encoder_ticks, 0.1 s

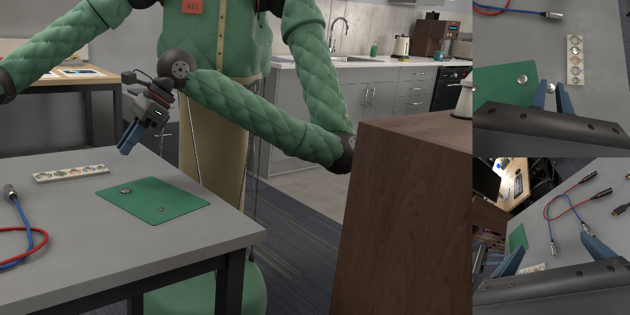R joints 21 48 -10 106 -96 70 -7, 786 -370 172, 45 66 -60, 58 -73 -37, 110. L joints 34 22 -52 121 -140 84 9, 632 -97 79, 30 -48 -82, -85 -52 0, 19. Torso joints 759. Camera 1511 222 372, -95 -7 -32, -10 99 6
2291,2590,1938,3260,953,2839,1963,110,2436,2298,1456,3424,451,3008,2152,19,759

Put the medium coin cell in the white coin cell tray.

2291,2590,1938,3260,953,2839,1964,110,2432,2272,1426,3420,438,3001,2147,17,759
